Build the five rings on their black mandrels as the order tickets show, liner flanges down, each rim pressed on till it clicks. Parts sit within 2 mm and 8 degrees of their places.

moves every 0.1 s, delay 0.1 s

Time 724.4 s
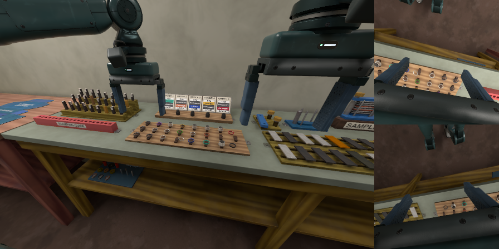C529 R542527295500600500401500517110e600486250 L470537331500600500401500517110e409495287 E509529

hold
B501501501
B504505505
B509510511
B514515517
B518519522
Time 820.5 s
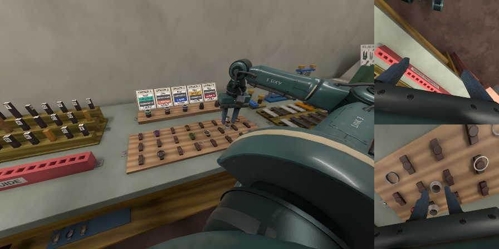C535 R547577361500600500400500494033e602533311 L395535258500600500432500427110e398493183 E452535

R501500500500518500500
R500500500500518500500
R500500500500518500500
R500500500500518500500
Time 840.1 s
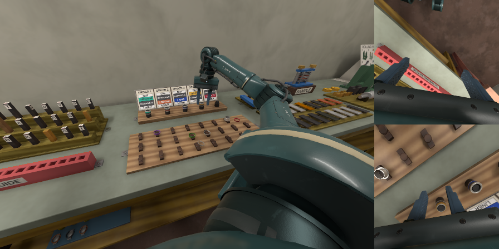C535 R522570390493600494401494509038e570541341 L395535258500600500432500427110e398493183 E452535

R498499451494518504500
R498501451494518504500
R498502451494519504500
R497502451494519504500
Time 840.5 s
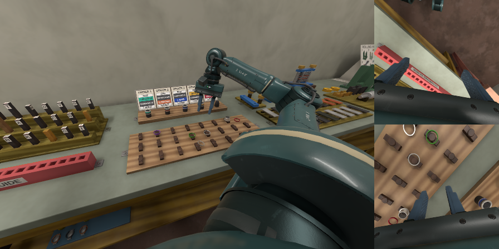C535 R521570369485598490407490536038e583541333 L395535258500600500432500427110e398493183 E452535

R496503451494519505500e526497476
R496505452494519505500e524500475
R496508453494518505500
R495510456494518504500
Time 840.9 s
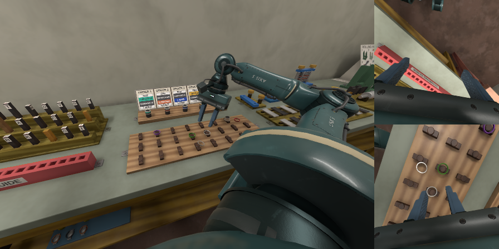C535 R519572348476596488422488561038e595539322 L395535258500600500432500427110e398493183 E452535

R494511467494519504500
R494511480495518504500
R496507492497511503500
hold
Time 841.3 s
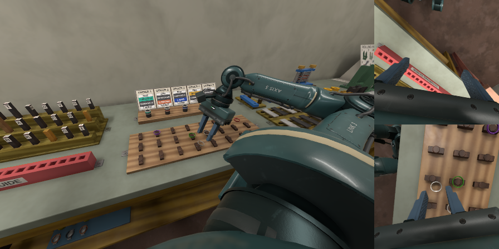C535 R517576336467594489441489580038e602539312 L395535258500600500432500427110e398493183 E452535

hold
R500500500
R500501500
R498506499501500499500
R496511499
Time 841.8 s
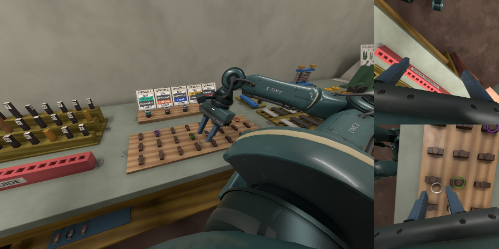C535 R517577336467594489442489581038e602538311 L395535258500600500432500427110e398493183 E452535

R495512498
R496511499
R497509499
R497507499
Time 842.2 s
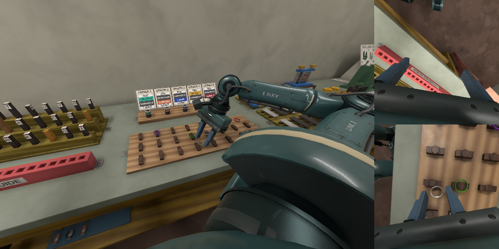C535 R515582335467594489442489581038e602538312 L395535258500600500432500427110e398493183 E452535

R498505499
R499503500
hold
hold
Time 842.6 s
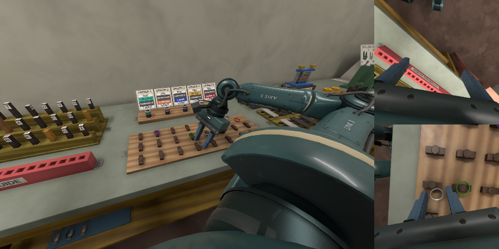C535 R514584335467594489442489581038e601538313 L395535258500600500432500427110e398493183 E452535

R500500500500500500487
hold
hold
hold
R500499500
